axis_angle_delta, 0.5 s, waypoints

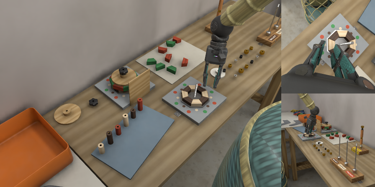R 631 -71 88, -35 18 -92, 45 89 0, 29. Camera -131 351 865, 69 -11 -71, -18 -98 -2

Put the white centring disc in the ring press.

position: 6.6 -5.5 -0.8; rotation: -0.24 -0.27 -0.93 35.3
